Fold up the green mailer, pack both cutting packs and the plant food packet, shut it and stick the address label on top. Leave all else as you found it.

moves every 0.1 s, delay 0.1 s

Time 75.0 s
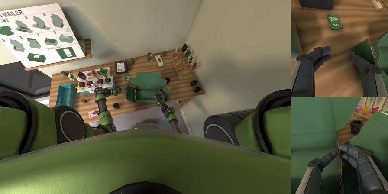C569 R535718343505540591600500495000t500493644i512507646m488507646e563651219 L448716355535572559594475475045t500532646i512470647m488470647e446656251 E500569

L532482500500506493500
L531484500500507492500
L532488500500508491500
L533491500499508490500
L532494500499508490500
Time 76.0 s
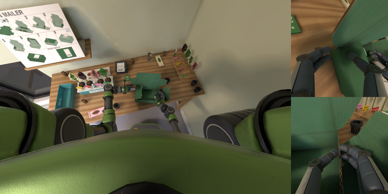C569 R535718343505541591600500495000t500493644i512507646m488507646e563651219 L476708355561562549579454459044t500531645i512470647m488470647e446655255 E500569

L516507497500496506500t500502500
L511509496501491511500
L508510495501487515500
L506510495501485517500
L506511494501485518500t500499500
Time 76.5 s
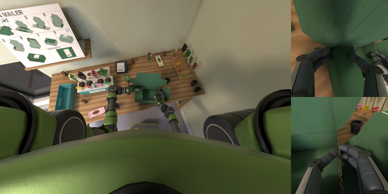C569 R535718343505541591600500495000t500493644i512507646m488507646e563651219 L482710354553567553585462464047t500534646i512469647m488469647e447656249 E500569

L505511495501485518500
L504507496501489513500t500497499i500503499m500502499
Lt500494499i500505499m500505499
Lt500495499
Rt500521489 Li500506499m500506499
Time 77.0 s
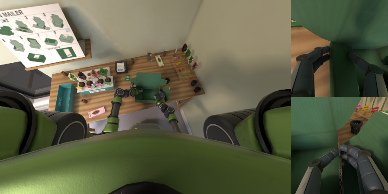C569 R535718343505541591600500495000t500493644i512507645m488507646e563651219 L483714353527575561596481480045t500532645i512469647m488469646e446655239 E500569

Li500505499m500505499
Lt500498500i500504500m500504500
L501504499500499502500t500494499i500507499m500507499
L503510498501496505500i500508499m500508499
L503515497501493509500t500492498i500509498m500509498
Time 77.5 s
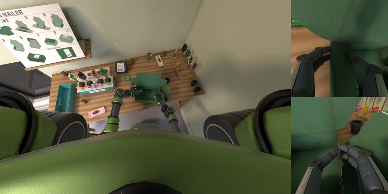C569 R535718343505541591600500495000t500493645i512507645m488507646e563651219 L483714353526575561596482481043t500530645i512471647m488470647e447655239 E500569

L502517496500491511500t500493499i500510498m500510498
L501516496500491510500t500495499i500511498m500511498
L500514496500492509500t500495499i500513497m500513497
L500510496500494506500t500494499i500513497m500513497
L501507497500497504500t500493499i500512497m500513497
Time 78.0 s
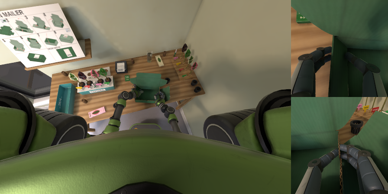C569 R535718343505541591600500495000t500493645i512507646m488507646e563651219 L483720352509576564600495492029t500522643i512475646m488475646e445655236 E500569

Lt500494499m500510498
L502503498t500499500i500507499m500507499
Lt500502501i500505500m500504500
Lt500504502i500503500m500503500
Lt500503501i500505499m500505499
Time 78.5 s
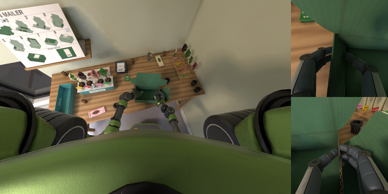C569 R535718343505540591600500495000t500493645i512507646m488507646e563651219 L482721352504576565600499495024t500519643i512478646m488477646e445655236 E500569

L502503499t500494498i500512496m500512496
L502503498t500486495i500517495m500517495
L501504498t500486495
L500504498t500486495i500518494m500518494
L499505498i500518494m500518494
